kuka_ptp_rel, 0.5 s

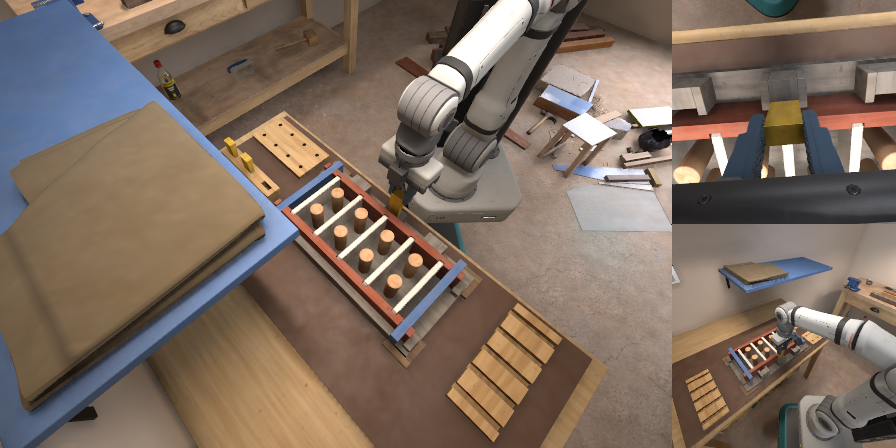R joints 46 -10 115 0 74 1, 294 -242 143, 0 0 -100, 73 68 0, 29. Torso joints 300. Base. Camera 671 -382 683, -49 0 -87, 2 100 -1

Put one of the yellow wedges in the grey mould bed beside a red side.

PTP_REL {A1 4.91, A2 0.81, A3 -0.19, A4 6.28, A5 -0.67, A6 -6.27}
GRIP(0.0)
